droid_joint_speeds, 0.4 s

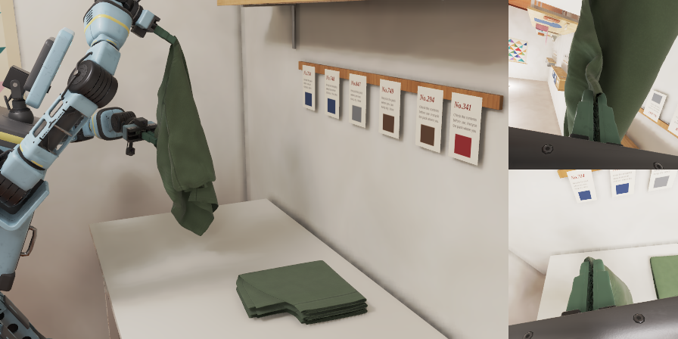R joints 157 11 -70 62 -103 96 44, 543 -56 1506, 81 12 -57, 14 -99 -1, 3. L joints 107 51 -75 120 93 -21 -1, 493 31 1183, 35 -92 -18, 94 35 0, 3. Torso joints 438. Base. Camera 148 -1847 1589, 33 91 -26, 94 -35 -3

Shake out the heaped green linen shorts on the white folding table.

[-0.04, 0.08, 0.05, 0.09, 0.06, 0.00, -0.07, 0.98, 0.04, 0.01, 0.07, -0.04, 0.23, -0.15, -0.17, 1.00, 0.000, 0.000, 0.000, 0.000]
